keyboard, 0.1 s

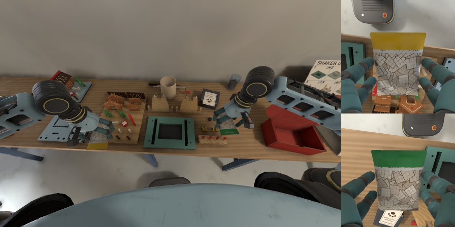R 246 436 249, 0 100 0, -100 0 -8, 74, tips 19 -44 131, 19 47 131, -19 46 131, -19 -45 131. L -293 436 193, 0 100 0, -100 0 -8, 74, tips 19 45 131, 19 -46 131, -19 -46 131, -19 45 131. Base. Head -5 56. Camera 652, 0 83 56, 100 0 0

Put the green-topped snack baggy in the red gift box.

R> x15 L> x15 B -1 -30 -1.0
